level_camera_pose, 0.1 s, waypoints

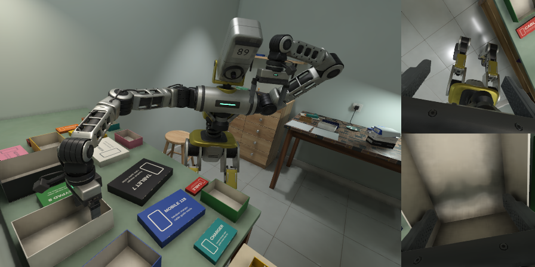R -282 482 420, 0 100 -1, -78 0 62, 102. L 280 172 746, 0 100 0, -100 0 -9, 110. Base. Camera 526, 5 41 91, 99 -11 0
R429620355500600499422500562102 L570543437500600500400500491110 B500500500

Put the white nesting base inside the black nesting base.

R429616355500600500422500562105
